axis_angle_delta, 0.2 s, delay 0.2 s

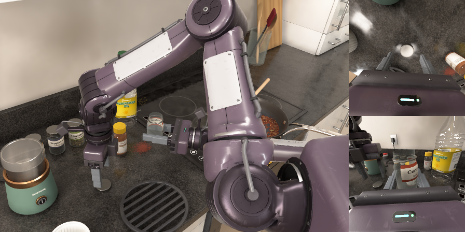R 490 400 1017, 12 99 -1, 99 -12 0, 45. L 357 514 969, 0 0 -100, 100 -5 0, 69. Camera -252 350 1600, 82 -2 -57, 3 -100 8

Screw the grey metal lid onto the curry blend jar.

right position: 0.0 0.0 0.0; gripper: 3.6
left position: 0.0 -0.1 -3.9; rotation: 0.03 -0.43 -0.90 0.1
